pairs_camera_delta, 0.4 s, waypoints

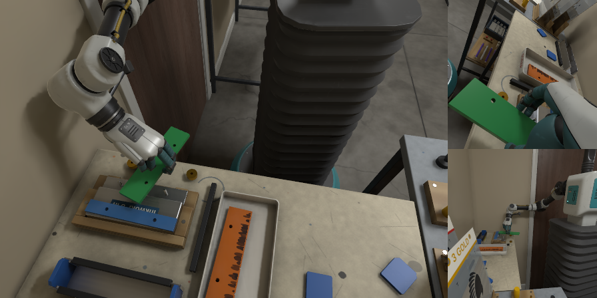R -153 27 633, 2 56 83, 90 36 -26, 48, tips 17 15 124, 24 77 125, 6 77 125, -10 43 56, -22 42 51. Base. Camera 610, -2 -57 -82

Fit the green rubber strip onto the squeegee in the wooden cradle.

position x=-6 y=+23 z=-17 rotation rx=-0.1 ry=+17.9 rz=+25.6 grip=-14 thumb thumb_x=+1 thumb_y=+22 thumb_z=-4 index index_x=-1 index_y=-14 index_z=-2 middle middle_x=+0 middle_y=-8 middle_z=-2 ring ring_x=+0 ring_y=+0 ring_z=+0 little little_x=+0 little_y=+0 little_z=+0 | base forward=+0 left=+0 turn_left=+0.0
